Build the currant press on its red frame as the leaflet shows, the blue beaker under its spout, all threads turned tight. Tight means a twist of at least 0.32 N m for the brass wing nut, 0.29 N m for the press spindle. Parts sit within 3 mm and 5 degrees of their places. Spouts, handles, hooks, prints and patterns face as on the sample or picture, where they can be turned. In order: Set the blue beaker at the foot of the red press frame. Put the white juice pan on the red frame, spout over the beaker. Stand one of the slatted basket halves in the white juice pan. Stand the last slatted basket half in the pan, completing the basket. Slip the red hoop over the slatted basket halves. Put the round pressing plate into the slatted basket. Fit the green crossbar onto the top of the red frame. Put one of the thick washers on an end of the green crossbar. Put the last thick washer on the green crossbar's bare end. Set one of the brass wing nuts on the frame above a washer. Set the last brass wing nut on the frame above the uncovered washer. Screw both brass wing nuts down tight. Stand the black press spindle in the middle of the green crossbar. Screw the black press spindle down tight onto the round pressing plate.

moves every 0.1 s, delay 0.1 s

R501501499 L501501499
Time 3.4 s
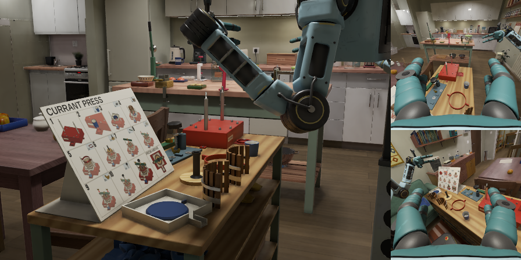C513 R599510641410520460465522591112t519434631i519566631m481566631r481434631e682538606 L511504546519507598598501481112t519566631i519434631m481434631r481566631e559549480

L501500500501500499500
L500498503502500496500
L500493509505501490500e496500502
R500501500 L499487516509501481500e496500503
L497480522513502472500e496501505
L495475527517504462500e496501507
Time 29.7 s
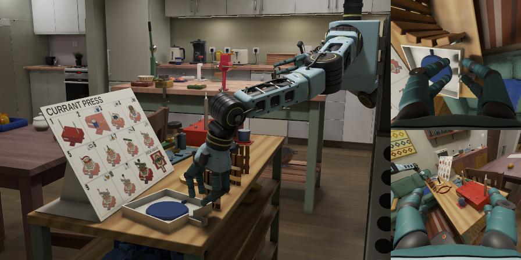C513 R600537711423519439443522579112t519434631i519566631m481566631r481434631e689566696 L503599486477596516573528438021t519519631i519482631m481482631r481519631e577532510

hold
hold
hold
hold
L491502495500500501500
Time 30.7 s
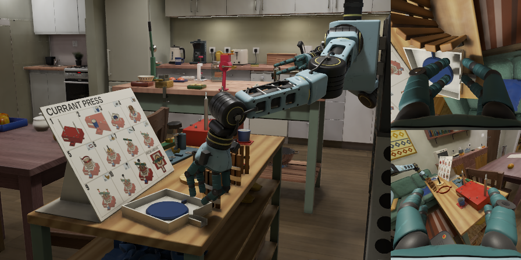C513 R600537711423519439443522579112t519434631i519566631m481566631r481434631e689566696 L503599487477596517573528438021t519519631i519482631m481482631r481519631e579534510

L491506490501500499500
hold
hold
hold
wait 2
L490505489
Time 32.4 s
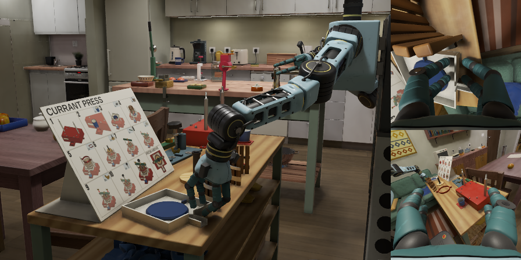C513 R600537711423519440443522579112t519434631i519566631m481566631r481434631e689566697 L503606486478596517574528438021t519519631i519482631m481482631r481519631e574537514

hold
hold
Lt500495500i500505500m500505500r500495500
L490504487
Lt500495500i500505500m500505500r500495500
Lt500495500i500505500m500505500r500495500
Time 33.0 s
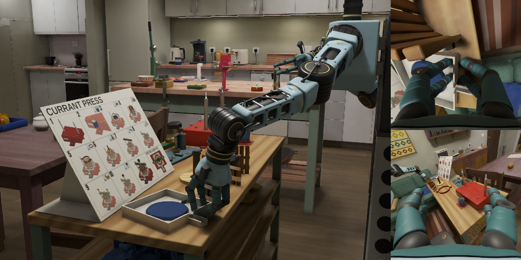C513 R600537711423519439443522579112t519434631i519566631m481566631r481434631e689566697 L503607486478596517574527438013t519515631i519485631m481486631r481515631e573538514

Lt500495500i500505500m500505500r500495500
Lt500495500i500505500m500505500r500495500
Lt500495500i500505500m500505500r500495500
Li500505500m500503500r500495500
Lt500498499i500502499m500502499r500499499
Lt500488494i500519490m500519490r500483491
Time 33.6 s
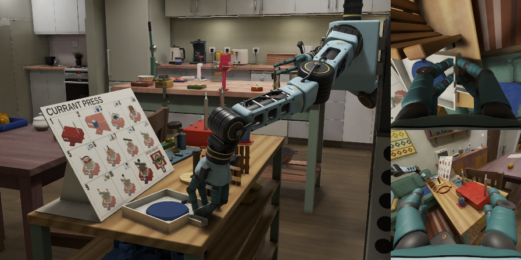C513 R600537711423519439443522579112t519434631i519566631m481566631r481434631e689566697 L503607486478596517574527438002t519508632i519491632m481490632r481509632e573538514

Lt500477485i500534476m500534476r500468477
Lt500471479i500542464m500542464r500460466
Lt500472480i500541465m500541465r500461467
Lt500473481r500462468
Lt500474482i500541464
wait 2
L491496488
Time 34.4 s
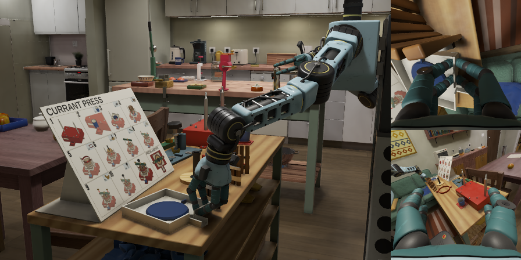C513 R600537711423519439443522579112t519434631i519566631m481566631r481434631e689566697 L503607486478596517574527438000t519506629i519492631m481493631r481506630e573538514

L491487488501499500500
L491476488
L490470489
L490472491
L490478492
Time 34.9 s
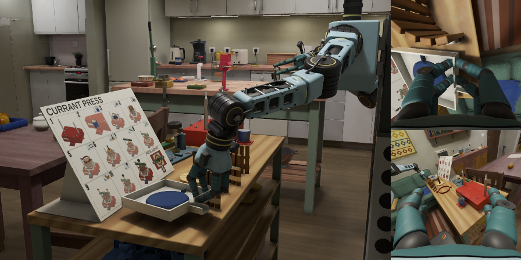C513 R600537711423519439443522579112t519434631i519566631m481566631r481434631e689566697 L504597486479596517574527439000t519505629i519492631m481493631r481506630e576534511

L490489492
hold
hold
L489504491501501501500
hold
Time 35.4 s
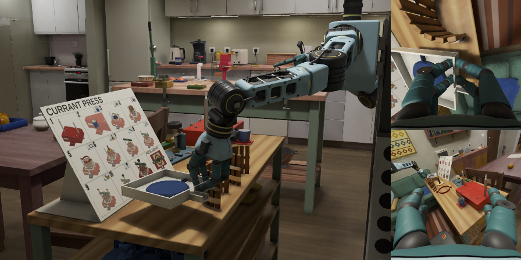C513 R600537711423519439443522579112t519434631i519566631m481566631r481434631e689566697 L504592486479596517574527439000t519505629i519492631m481493631r481506630e579530508

L489505491501500501500
L488503492t500475483i500541463m500541464r500462469
L483495495
L476483500500500501500
L469473505500500502500
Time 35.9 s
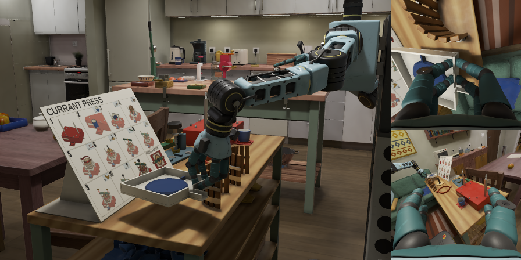C513 R600537711423519439443522579112t519434631i519566631m481566631r481434631e689566697 L502590487478596517574528439000t519506629i519492631m481493631r481506630e579530508

L465467509e493477498
L463460514500500502500e490477499
L463456518500500502500e490481501
L464454522499499503500
L466453526499499505500
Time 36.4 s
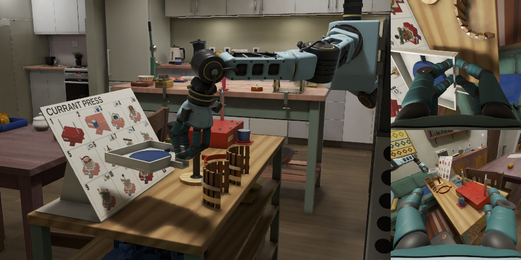C513 R600537711423519440443522579112t519434631i519566631m481566631r481434631e689566697 L491573497477596517573528438000t519506629i519493631m481493631r481506630e574525510

L469454531499498506500
L473455535499499507500
L478458540499499507500
L483461544499499508500
L488465549499499508500
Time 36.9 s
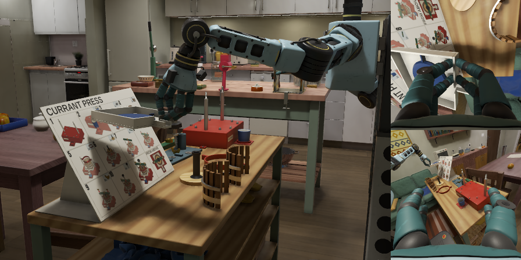C513 R600537711423519440443522579112t519434631i519566631m481566631r481434631e689566697 L481553514469594513572532438000t519506629i519493631m481493631r481506630e569523512

L492468552500499509500
L495472554501499509500
L498474555502498509500
L502477557503498509500t499475484i500541462
L505480558503498509500
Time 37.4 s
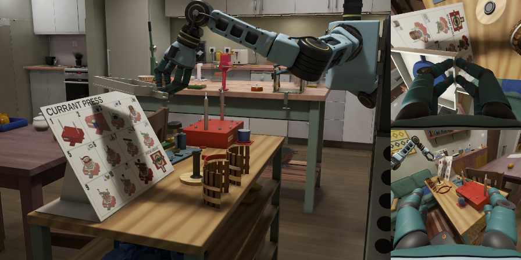C513 R600537711423519440443522579112t519434631i519566631m481566631r481434631e689566696 L478540538458590511569540440000t519506629i519493631m481493631r481506630e569523512

L508483559504499509500
L509486559505499509500
L511488559506499508500
L512489559507498507500
L514490559507498506500
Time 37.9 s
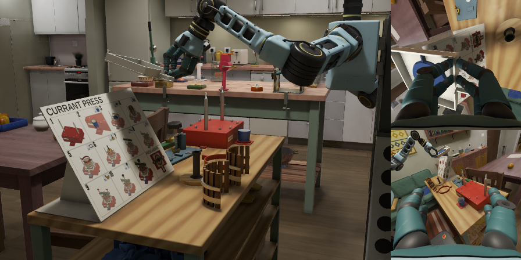C513 R600537711423519440443522579112t519434631i519566631m481566631r481434631e689566696 L482532566446583514566552445000t518506629i519493631m481493631r481506630e566526515

L514491559507499505500
L515492559508499504500
L515493559508499502500
L516493559508498501500
L516494559508498500500
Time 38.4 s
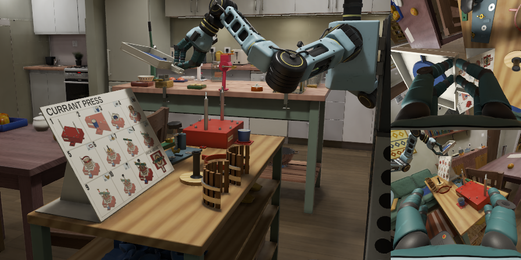C513 R600537711423519440443522579112t519434631i519566631m481566631r481434631e689566696 L488527593441578521564561453000t518506629i519493631m481493631r481506630e557532526

L516495558507498499500
L517496558507499497500
L517497559506499496500
L517497559506499495500t500476485m500541463r500463470e476490565
L517498559505498495500e479482564
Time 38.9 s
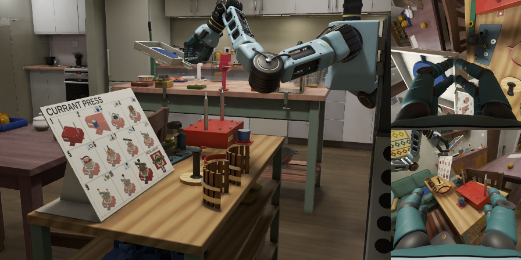C513 R600537711423519440443522579112t519434631i519566631m481566631r481434631e689566696 L495524621444578526568562461000t518506629i519493631m481493631r481506630e547534545

L518499558504498494500e482474560
L518501558503499493500e486474563
L518503558502499493500e491476568
L518505558501499493500
L519508558500499493500
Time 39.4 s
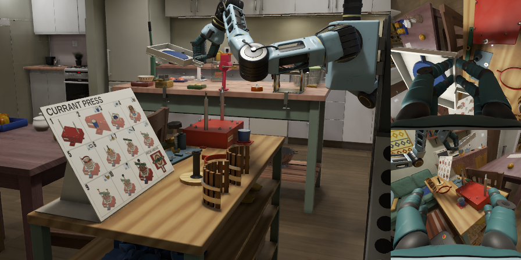C513 R600537711423519440443522579112t519434631i519566631m481566631r481434631e689566696 L503524648451583528576556466000t519506629i519493631m481493631r481506630e541527565

L520511556499499492500
L522516555498499492500
L524522552497499493500
L525528548497499494500
L526535542497499494500i500542461
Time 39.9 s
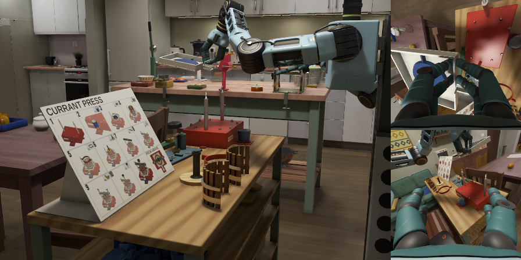C513 R600537711423519440443522579112t519434631i519566631m481566631r481434631e689566696 L513531674461589523583545466000t519506629i519493631m481493631r481506630e543522588

L527542535496499494500
L528550525496499495500
L528554516496499496500
L528557507497499496500
L528557501497500497500e519518521
